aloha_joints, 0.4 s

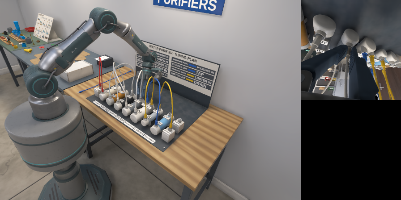R joints -4 49 87 -20 73 164, 550 -47 87, -43 -35 -83, 52 -85 9, 10. Torso joints 186. Base. Camera 56 -876 727, 46 68 -57, 84 -54 4
[-0.064, 0.864, 1.516, -0.345, 1.266, 2.869, 0.12, 0.186, 0.000, 0.000, 0.000]

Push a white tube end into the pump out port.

[-0.065, 0.862, 1.512, -0.344, 1.275, 2.867, 0.33, 0.186, 0.000, 0.000, 0.000]
